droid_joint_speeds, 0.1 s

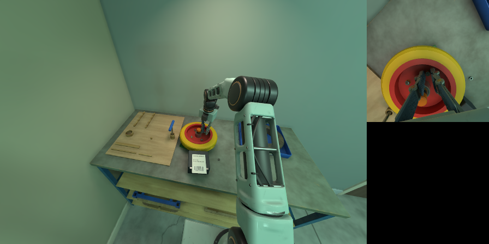R joints -5 49 10 75 -9 56 41, 623 119 989, 1 0 -100, -42 -91 0, 19. Torso joints 449. Base. Camera 3 151 1594, 74 14 -65, 19 -98 0

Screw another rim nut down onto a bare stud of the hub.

[0.24, 0.00, 0.44, 0.07, -0.48, 0.00, -1.81, 0.86, -0.001, 0.000, 0.000, 0.00]
